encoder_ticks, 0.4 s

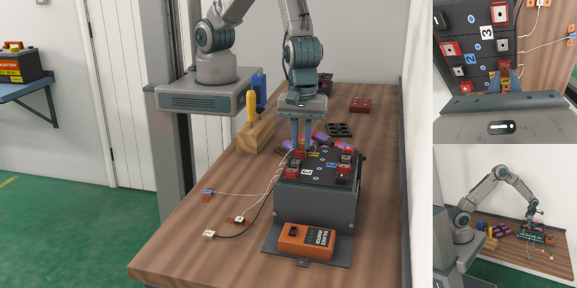R joints 32 45 -23 92 22 47 26, 439 -410 154, 0 0 -100, -100 -1 0, 19. Torso joints 597. Base. Camera 615 -1373 583, -35 85 -40, 93 36 -6
2408,2561,1789,3100,2298,2585,2343,19,597,0,0,2048

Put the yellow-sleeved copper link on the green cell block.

2410,2566,1792,3100,2300,2580,2342,0,597,0,0,2048
